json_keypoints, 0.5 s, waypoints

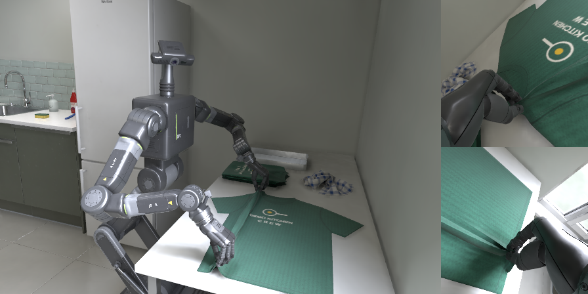R 397 -405 847, 0 0 -100, 100 -1 0, 0, tips 16 36 125, 22 52 126, 7 51 125, -13 47 121, -28 49 110. L 393 206 848, 1 0 -100, -100 1 -1, 1, tips 16 -36 125, 22 -52 126, 6 -52 126, -12 -47 122, -28 -49 109. Base. Camera 644 -1245 1450, -29 92 -26, 95 31 4
{"right": {"points": [397.7, -404.8, 966.8, 387.2, -405.1, 846.9, 407.3, -405.3, 846.8], "thumb": [15.9, 36.3, 124.7], "index": [21.7, 51.7, 126.1], "middle": [7.5, 51.0, 125.2], "ring": [-12.5, 46.7, 121.3], "little": [-28.1, 48.9, 109.6]}, "left": {"points": [391.9, 205.9, 967.8, 382.2, 205.9, 847.7, 403.2, 205.7, 847.9], "thumb": [16.4, -35.7, 124.7], "index": [21.9, -51.6, 126.0], "middle": [6.2, -51.8, 125.7], "ring": [-12.4, -47.3, 122.1], "little": [-27.6, -48.9, 109.4]}, "base": [0.0, 0.0, 0.000]}

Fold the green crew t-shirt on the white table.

{"right": {"points": [434.2, -406.4, 1019.9, 424.0, -406.3, 899.9, 444.0, -406.3, 899.9], "thumb": [21.2, 77.7, 101.4], "index": [18.0, 26.7, 113.1], "middle": [5.2, 39.9, 118.8], "ring": [-12.5, 46.5, 121.2], "little": [-28.0, 48.9, 109.6]}, "left": {"points": [429.4, 206.5, 1020.7, 419.2, 206.6, 900.7, 439.2, 206.6, 900.7], "thumb": [20.7, -76.7, 102.0], "index": [18.9, -28.4, 114.5], "middle": [4.8, -40.4, 119.1], "ring": [-12.4, -47.5, 121.9], "little": [-27.5, -50.0, 109.2]}, "base": [0.0, -0.3, 0.000]}
